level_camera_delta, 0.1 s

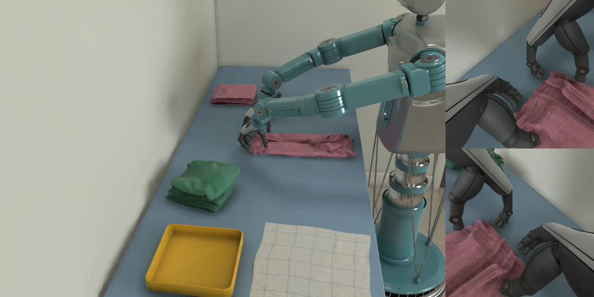R 115 934 1675, 22 95 -22, -97 20 -13, 65, tips 15 7 125, 21 87 125, 4 87 125. L 97 934 1571, 28 95 13, 86 -20 -46, 65, tips 15 -7 124, 21 -87 125, 4 -87 126. Base. Camera 966, -2 52 86, 100 4 0

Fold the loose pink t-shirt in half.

R500507500500500500501t500500500i500500500m500500500 L500507500500500500501t499501500i500500500m500500500
